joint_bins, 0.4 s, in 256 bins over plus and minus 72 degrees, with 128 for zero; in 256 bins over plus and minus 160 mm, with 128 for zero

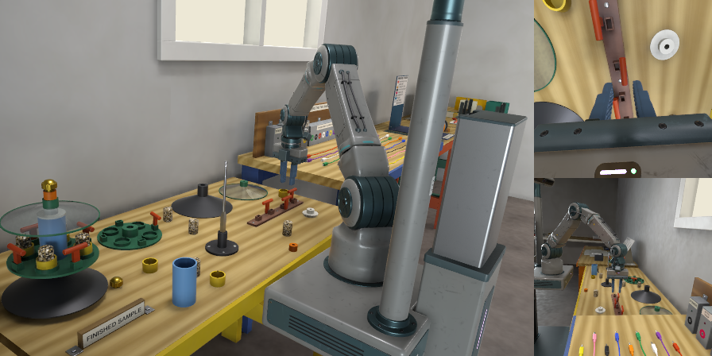R joints 38 39 0 88 0 52 52, 506 -356 115, 1 -1 -100, -100 1 -1, 27. Torso joints 460. Base. Camera -296 884 570, 56 -78 -29, -80 -60 7

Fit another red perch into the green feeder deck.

128 135 127 130 129 119 128 62 128 128 128 128
